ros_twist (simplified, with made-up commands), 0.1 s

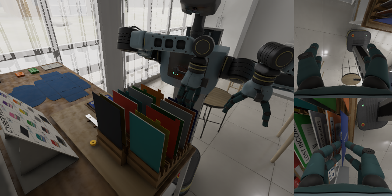R 345 94 234, 14 -3 -99, -97 18 -14, 8, tips 19 -12 131, 19 12 131, -19 12 131, -19 -12 131. L 273 299 233, 0 0 -100, 0 -100 0, 112, tips 19 66 131, 19 -66 131, -19 -66 131, -19 66 131. Base. Camera 854 209 576, -72 -42 -55, -53 85 5

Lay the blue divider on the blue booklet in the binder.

right_twist: {linear: {x: 0.000, y: -0.001, z: -0.011}, angular: {x: 0.00, y: 0.00, z: 0.00}}
right_gripper: {position: 0.007}
right_thumb: {thumb_x: 0.000, thumb_y: 0.000, thumb_z: 0.000}
right_index: {index_x: 0.000, index_y: 0.000, index_z: 0.000}
right_middle: {middle_x: 0.000, middle_y: 0.000, middle_z: 0.000}
right_ring: {ring_x: 0.000, ring_y: 0.000, ring_z: 0.000}
left_twist: {linear: {x: 0.000, y: 0.000, z: 0.000}, angular: {x: 0.00, y: 0.00, z: 0.00}}
left_gripper: {position: 0.112}
left_thumb: {thumb_x: 0.000, thumb_y: 0.000, thumb_z: 0.000}
left_index: {index_x: 0.000, index_y: 0.000, index_z: 0.000}
left_middle: {middle_x: 0.000, middle_y: 0.000, middle_z: 0.000}
left_ring: {ring_x: 0.000, ring_y: 0.000, ring_z: 0.000}
cmd_vel: {linear: {x: 0.000, y: 0.000}, angular: {z: 0.00}}
